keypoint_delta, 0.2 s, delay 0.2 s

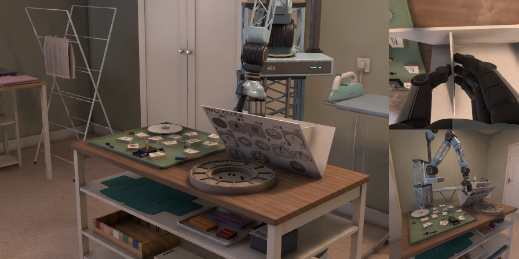R 199 561 2144, -11 99 -11, 70 0 -71, 0, tips 0 -12 175, 30 5 177, 0 8 178, -30 10 178. Base. Camera 708, 0 26 97, 100 0 0

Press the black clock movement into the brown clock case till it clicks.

R539509535459485468466485461t500525486i500489495m500486493r500482491 B500500500
